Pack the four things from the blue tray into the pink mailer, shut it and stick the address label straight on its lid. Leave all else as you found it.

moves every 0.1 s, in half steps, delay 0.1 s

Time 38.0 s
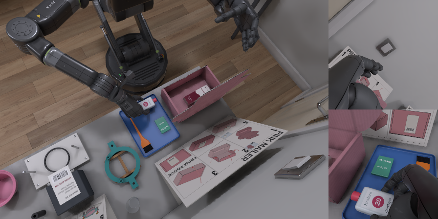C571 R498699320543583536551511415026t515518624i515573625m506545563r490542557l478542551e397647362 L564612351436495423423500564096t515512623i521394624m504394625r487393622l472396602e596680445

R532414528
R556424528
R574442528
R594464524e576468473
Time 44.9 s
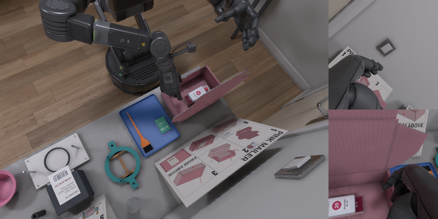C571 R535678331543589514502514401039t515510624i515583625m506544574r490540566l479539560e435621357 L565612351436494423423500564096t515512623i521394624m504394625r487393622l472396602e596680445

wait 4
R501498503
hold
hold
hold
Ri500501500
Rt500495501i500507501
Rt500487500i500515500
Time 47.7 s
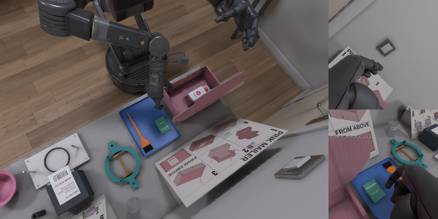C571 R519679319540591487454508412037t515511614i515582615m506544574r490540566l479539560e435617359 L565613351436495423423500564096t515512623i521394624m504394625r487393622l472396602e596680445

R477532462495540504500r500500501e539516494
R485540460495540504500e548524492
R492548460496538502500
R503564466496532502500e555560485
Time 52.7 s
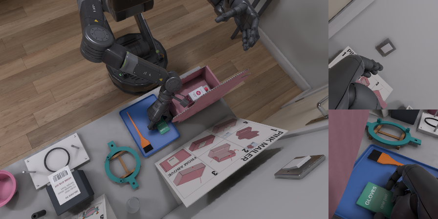C571 R518712301525591466418501442026t517518607i517576607m506543569r490540561l479539555e456642354 L565613351436494423423500564096t515512623i521394624m504394625r487393622l472396602e596680445

R497478501500498500500m500500497r500501498l500501498
R496460502500496500500
R496442507500494500500
R494430513500490500500m500501499r499501499l500501499
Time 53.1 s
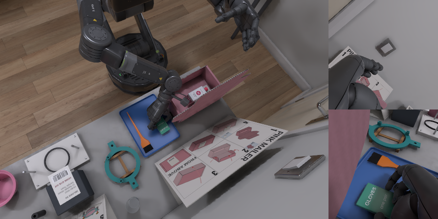C571 R518709301525591467419501441026t516518607i517576608m506543566r491541558l479540553e455640354 L565612351436494423423500564096t515512623i521394624m504394625r487393622l472396602e596680445

R493428526500482500500e467452503
R493432545500474500500
R495442561500468500500
R500452567500464500500
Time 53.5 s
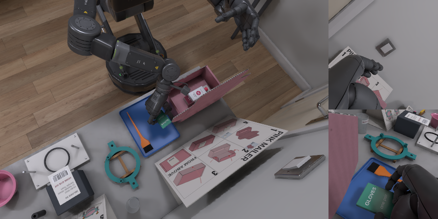C571 R517695306529591470427501432027t516518607i517576608m506544565r490541557l478541552e447631354 L565612351436494423423500564096t515512623i521394624m504394625r487393622l472396602e596680445

R512464560500462500500
R524476548500460500500
R533488538502460501500e490494501
R540492530500460500500e497494501
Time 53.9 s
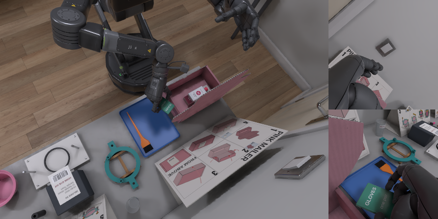C571 R520688318536591478447501415027t516518607i517576608m506544565r490541557l478541552e439626355 L565612351436494423423500564096t515512623i521394624m504394625r487393622l472396602e596680445

R544494528500460500500
R545494526500460500500
R545496526500460500500
R545494526501460498500
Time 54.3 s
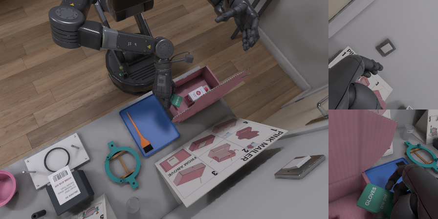C571 R529687324540591489473501404027t516518607i517576608m506544565r490541557l478541552e439626355 L565612351436494423423500564096t515512623i521394624m504394625r487393622l472396602e596680445

R545494526501460498500e506504499
R545496526500460500500e510504499
R545498526500460500500e514504500
R547498523501460498500
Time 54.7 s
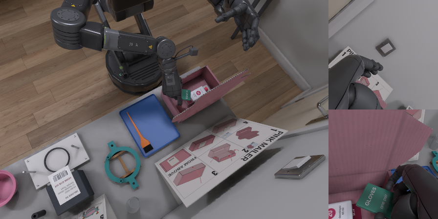C571 R538686329541591501501501400027t516518607i517576608m506544565r490541557l478541552e440626355 L565612351436494423423500564096t515512623i521394624m504394625r487393622l472396602e596679445

R548498518499460497500
R548502518498460499500
R548502518500462500500
R549500517500462500500
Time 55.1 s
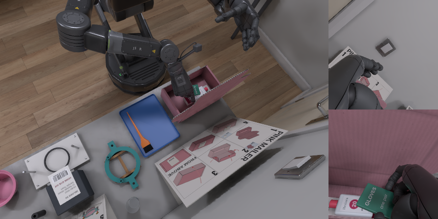C571 R548687333539591513529501404027t516518607i517576608m506544565r490541557l478541552e444629355 L565612351436494423423500564096t515512623i521394624m504394625r487393622l472396602e596680445

R549500517501462498500
R541500514499468497500
R529500511498476499500
R516498508500484500500e518506502
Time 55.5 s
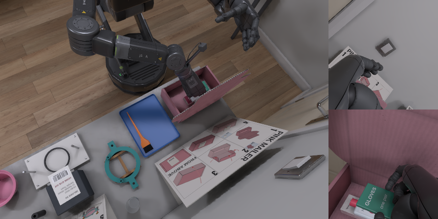C571 R558687337535591523553501415027t516518607i517576608m506544565r490541557l478541552e450633354 L565612351436494423423500564096t515512623i521394624m504394625r487393622l472396602e596680445

R508498505
hold
hold
hold
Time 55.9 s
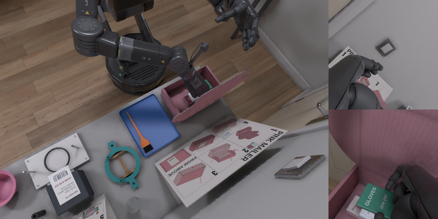C571 R561687338533591526559501419027t516518607i517576608m506544565r490541557l478541552e452634355 L565612351436494423423500564096t515512623i521394624m504394625r487393622l472396602e596680445

hold
hold
R497500501
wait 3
R498514503
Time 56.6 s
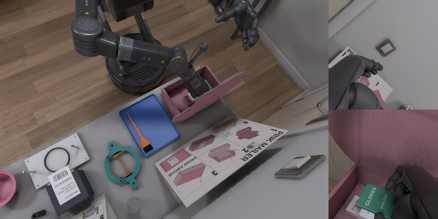C571 R561688337533591526559501419027t516518607i517576608m506544565r490541557l478541552e452634354 L565612351436494423423500564096t515512623i521394624m504394625r487393622l472396602e596680445

R500530504
R501546503
R502550504
R501548503
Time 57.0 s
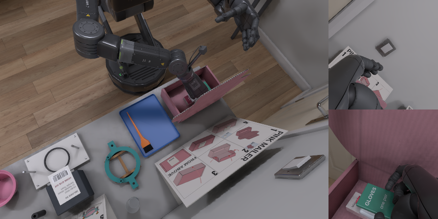C571 R561693338533591525559501419027t516518607i517576608m506544565r490541557l478541552e452637354 L565612351436494423423500564096t515512623i521394624m504394625r487393622l472396602e596680445

R499534502
R497520501e507506500
R499510502
R498508503
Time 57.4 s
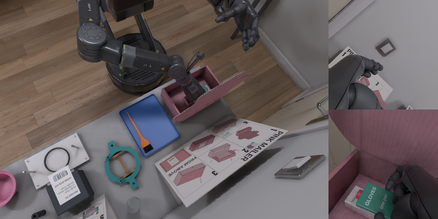C571 R561701338533591525559501419027t517518607i517576607m506544565r490541557l478541552e453640353 L565612351436494423423500564096t515512623i521394624m504394625r487393622l472396602e596680445

hold
hold
hold
hold
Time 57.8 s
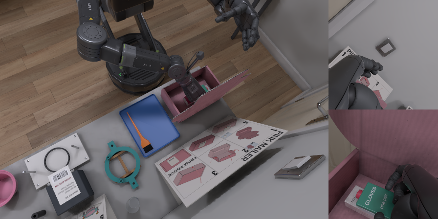C571 R561701338534591525559501419027t517518607i517576607m506544565r490541557l478541552e453640354 L565612351436494423423500564096t515512623i521394624m504394625r487393622l472396602e596680445

R499498502500500500500
hold
hold
hold
R499498502
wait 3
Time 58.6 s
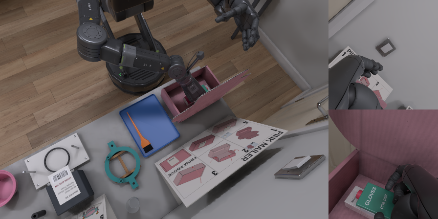C571 R561700338534591525559501419027t517518607i517576608m506544565r490541557l478541552e453640354 L565612351436494423423500564096t515512623i521394624m504394625r487393622l472396602e596680445

hold
Rt500502500i500498500
Rt501500500i500499500
Rt500499500i500501500
Rt499498500i500502500
Rt499497501i500503501
Rt499497502i499503502
Rt499495505i499505506m500499504r500500502l500499502
Rm500500506r500500504l500500503
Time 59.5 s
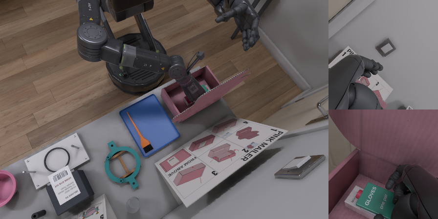C571 R562701338533591525559501419031t516515608i517578609m506544565r490541557l478541552e453640354 L565612351436494423423500564096t515512623i521394624m504394625r487393622l472396602e596680445

Ri499503504m500500506r500499503l500499504
Rt500499502m500500505r501498504l500500503
Rm500500504r500498504
Rr500499503l500500502
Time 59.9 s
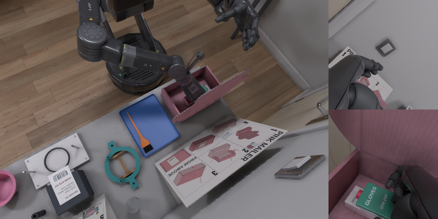C571 R562701338534591525559501419037t515511612i515583614m506544571r490540561l478540556e453640354 L565612351436494423423500564096t515512623i521394624m504394625r487393622l472396602e596680445

Rr500500502
R496500502l501499503
R494490501r500501502l501499502
R493470500
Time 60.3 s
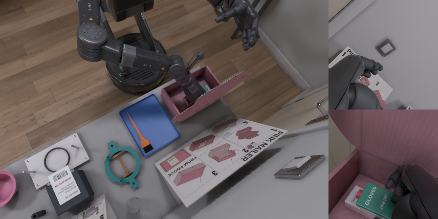C571 R561701338533591525559501419037t515511613i515583614m506544574r490539565l478540559e453640354 L565612351436494423423500564096t515512623i521394624m504394625r487393622l472396602e596680445

R487444499499502502500
R478426498499506502500
R467428493500512500500e472460503
R458444492502522501500e466460505
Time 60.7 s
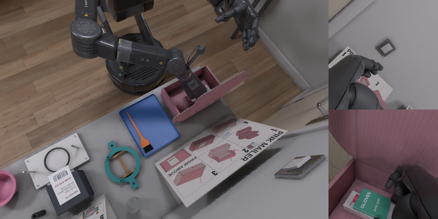C571 R558689337534591524556501417037t515511613i515583614m506544574r490540566l479539559e450635354 L565612351436494423423500564096t515512623i521394624m504394625r487393622l472396602e596680445

R450464490501532503500e466466505
R448478488501536503500e471470505
R446484487499538502500
R445484489499540502500
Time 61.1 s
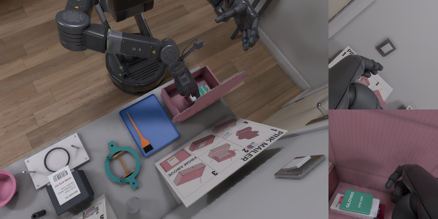C571 R548683335537591516537502407037t515511613i515583614m506544574r490540566l479539559e443628355 L565613351436494423423500564096t515512623i521394624m504394625r487393622l472396602e596680445

R444484488501540503500
R444486484501540503500
R441492474501538503500e482484505
R435498464501538503500
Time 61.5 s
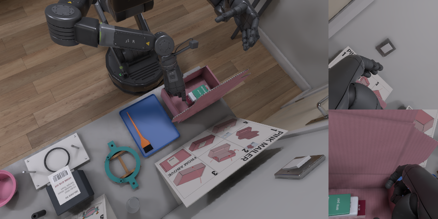C571 R537680331540592505509502400037t515511613i515583614m506544574r490540566l479539559e438624356 L565612351436494423423500564096t515512623i521394624m504394625r487393622l472396602e596680445

R429502455499540502500
R428506450501540503500
R425506446501540503500e477498502
R427506444501540503500
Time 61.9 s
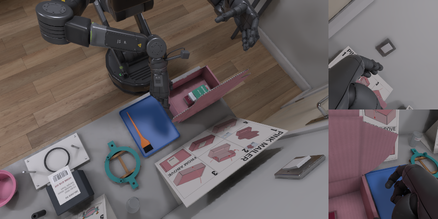C571 R523681321538592495481502402037t515511613i515583614m506544574r490540566l479539559e432623357 L565613351436495423423500564096t515512623i521394624m504394625r487393622l472396602e596680445

R425506446498538503500
R427506444498538503500
R427508444499540502500
R433510446501540503500e494506498
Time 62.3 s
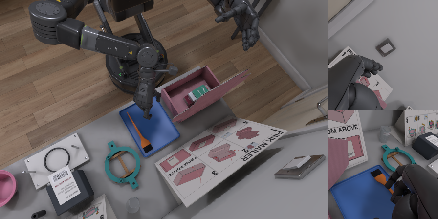C571 R507683309534593484455501411037t515511613i515583614m506544574r490540566l479539559e426624357 L565612351436494423423500564096t515512623i521394624m504394625r487393622l472396602e596680445

R442516446501540503500e507506497
R456526446499540502500e529512492
R474538448499540502500
R488546448499538502500
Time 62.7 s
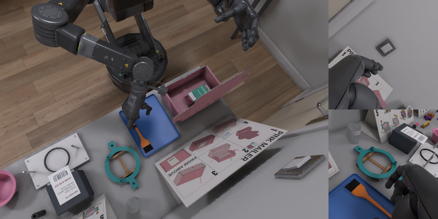C571 R496688297527593476431501427037t515511613i515583614m506544574r490540566l479539559e427626356 L565613351436495423423500564096t515512623i521394624m504394625r487393622l472396602e596680445

R498550454499534502500
R502552463499528502500
R504544474499520502500
R504532486499510502500
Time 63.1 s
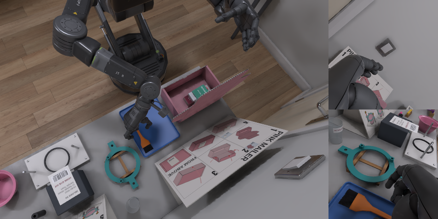C571 R495699288520593470417500444037t515511613i515583614m506544574r490540566l479539559e438633353 L565612351436495423423500564096t515512623i521394624m504394625r487393622l472396602e596680445

R503516495
R502504501500502500500
hold
R499498502
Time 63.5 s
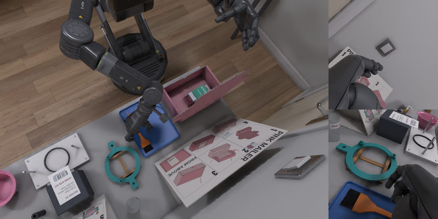C571 R495702286519594470415500447037t515511613i515583614m506544574r490540566l479539559e442636353 L565612351436495423423500564096t515512623i521394624m504394625r487393622l472396602e596680445

hold
Rt500503496i500497496
Rt501508493i501492493
R501496503t502512494i502488494
R501500503i502489497
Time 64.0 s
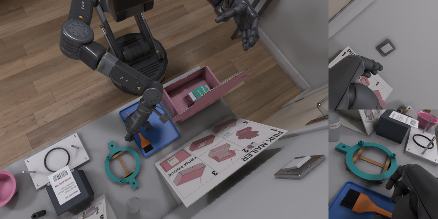C571 R495702286519594470415500447029t516516608i516577609m506544574r490540566l479539559e442636353 L565612351436495423423500564096t515512623i521394624m504394625r487393622l472396602e596680445

R501504503t500501499i500499499
R499508502t500504499i500498499m500500499r500500498l500500499
R499510502t500501500i500498500m500500501r500500499l500499500
R499510502r500500501
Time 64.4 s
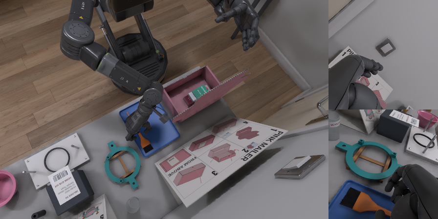C571 R495704286519594470415500447019t517523606i517571607m506544574r490540565l479539559e442637353 L565612351436495423423500564096t515512623i521394624m504394625r487393622l472396602e596680445

R499508502t500500499m500500501r500500501
R499508502t500506498i501494498m500500497r500500498l501501498e509500501
R501508503t500501500i500499500m500500499r500501500l501500500
R501508503t501504500i501496499m500500499r500500499l500500499
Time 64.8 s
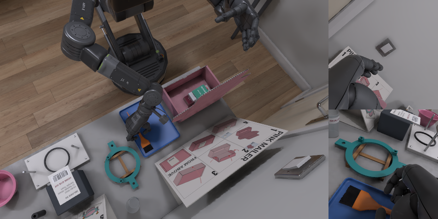C571 R495706286518594470415500447013t517527605i518566607m506544573r490540565l479539558e443638352 L565612351436495423423500564096t515512623i521394624m504394625r487393622l472396602e596680445

R498508503t500498501i499503501m500500502r500500501l500500501
R499508502
R499508502
R501510503
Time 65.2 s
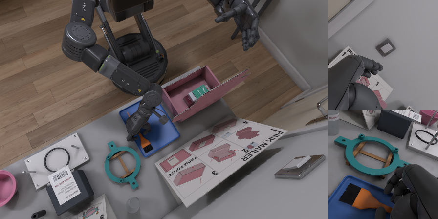C571 R495708286519594470415500447015t517526606i517568607m506544574r490540566l479539559e443638352 L565612351436495423423500564096t515512623i521394624m504394625r487393622l472396602e596680445

R498510503
R499508502
R499508502
R501508503
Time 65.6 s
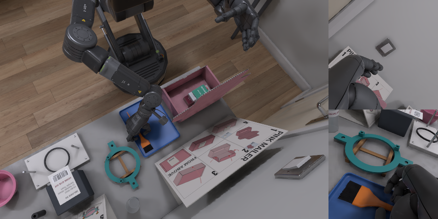C571 R495711286518594470415500447016t517525606i517568607m506544574r490540566l479539559e443640352 L565612351436495423423500564096t515512623i521394624m504394625r487393622l472396602e596680445

R501508503
R499508502
R499496502
R499496502
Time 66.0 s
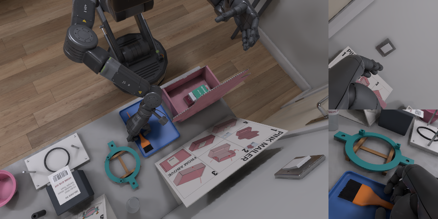C571 R495712287518593469415500447015t517525606i517568607m506544574r490540566l479539559e444641352 L565612351436494423423500564096t515512623i521394624m504394625r487393622l472396602e596680445

Ri500500501
hold
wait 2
R501498503t500503500i500497500
R504500505t501505500i501495500
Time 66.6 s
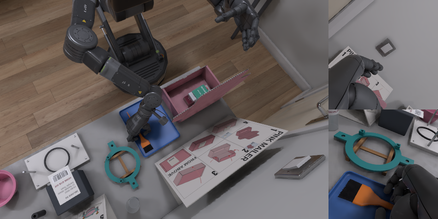C571 R495712287518594470415500447015t517525606i517568608m506544574r490540566l479539559e444641352 L565612351436494423423500564096t515512623i521394624m504394625r487393622l472396602e596680445

R507502507i501495500
R509504508i500495500
R509504508t500502500i500495500
R506502506i500495500
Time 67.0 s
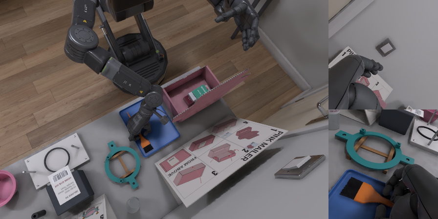C571 R497712287518593470415500447008t518530606i518563608m506544574r490540566l479539559e445641352 L565612351436494423423500564096t515512623i521394624m504394625r487393622l472396602e596680445

Rt500502500i501495500
Rt500503500i501495500
Rt500504500i501495500
Rt500504500i501495500
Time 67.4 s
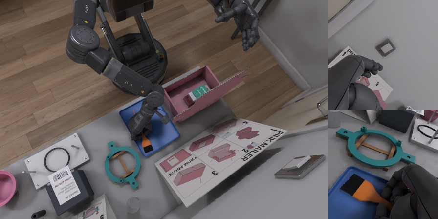C571 R497713288518594470415500447003t518532606i519557608m506544574r490540566l479539559e445641352 L565612351436495423423500564096t515512623i521394624m504394625r487393622l472396602e596680445

Rt500501500i500499500
Rt500501498i500497498m500500499
R499496502t500503497i500496497m500500497r500500497l500500497
R501492503
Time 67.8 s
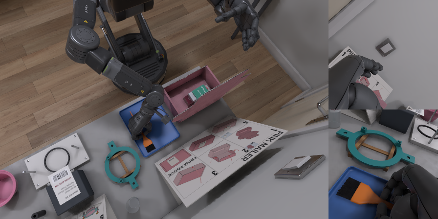C571 R497713288519594470415500447001t517533607i519555609m506544574r490540566l479539559e445641352 L565612351436494423423500564096t515512623i521394624m504394625r487393622l472396602e596680445

R498482506t501505498i501495498m500500497r500500497l501500497
R495472508499498502500i501495497m500500497r500500497l501501498
R488458516500496500500m500500497l501501498
R482444524498494499500m500500497r500500497l500500498
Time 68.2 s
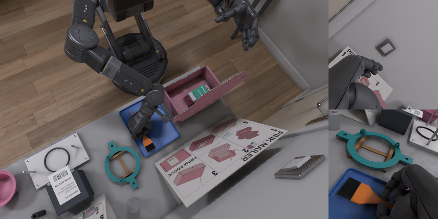C571 R497710289518594470415499447001t518534607i519555609m506544570r490540562l479539556e444640352 L565612351436494423423500564096t515512623i521394624m504394625r487393622l472396602e596680445

R482434536500490500500m500500497l500500498
R487432544500486500500e456454510
R499436549500478500500m500500497r500501498l500501499
R515444555500470500500
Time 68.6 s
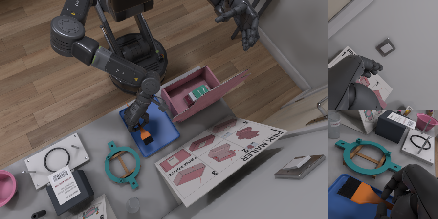C571 R494698295521593471419499441001t518534607i519555608m506544567r490540559l479540553e435632354 L565612351436494423423500564096t515512623i521394624m504394625r487393622l472396602e596680445

R530454554502462501500
R540464553502460501500m500501499r499501499l500501499
R549476550500460500500e497486505
R558484544500460500500e507486504
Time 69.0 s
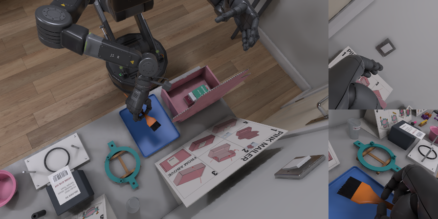C571 R500689306527594477436499423001t518534607i519555608m506544564r490541558l479541553e429626356 L565612351436495423423500564096t515512623i521394624m504394625r487393622l472396602e596680445

R561492541500460500500
R564494541500460500500
R564496541500460500500
R564494541500458500500e520502498
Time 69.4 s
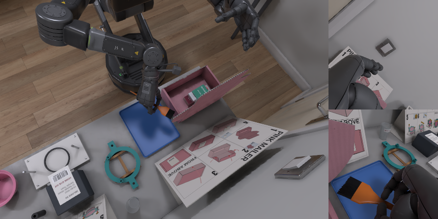C571 R513687314532594485460499408001t518534607i519555608m506545564r490542557l478542552e431624356 L565612351436494423423500564096t515512623i521394624m504394625r487393622l472396602e596680445

R564496541501458498500e522500499
R564494541501460498500e523498501
R565496539501460498500
R565494536500460500500
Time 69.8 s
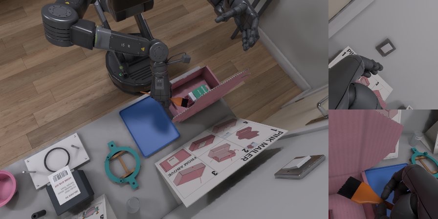C571 R526686323535594496488500401001t518534607i519555608m506545564r490542557l478542552e435624356 L565613351436495423423500564096t515512623i521394624m504394625r487393622l472396602e596680445

R566498535500460500500
R568500534498460499500e538506500
R570502532501460498500
R571500531501460498500
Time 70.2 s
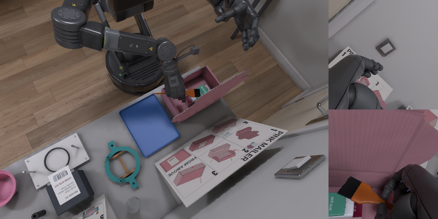C571 R541686330534594506517500401001t518534607i519555608m506545564r490542557l478542552e442626355 L565612351436494423423500564096t515512623i521394624m504394625r487393622l472396602e596680445

R569502529501462498500
R567502528498462499500
R554500523498468499500
R537500516498478499500e527512503
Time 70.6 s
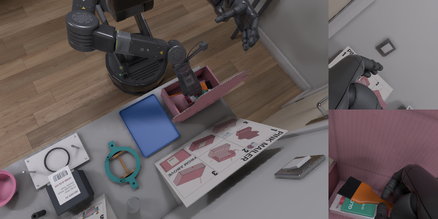C571 R555687336531594515543500410001t518534607i519555608m506545564r490542557l478542552e450629355 L565613351436494423423500564096t515512623i521394624m504394625r487393622l472396602e596680445

R520498510501488498500e517502503
Re509504501
R499496502
hold
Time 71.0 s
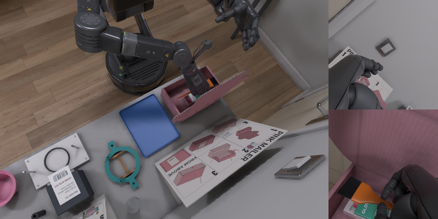C571 R561687338530594519553500415001t518534607i519555608m506545564r490542557l478542552e454630356 L565612351436494423423500564096t515512623i521394624m504394625r487393622l472396602e596680445

hold
R499512502
R501526503
R502540504
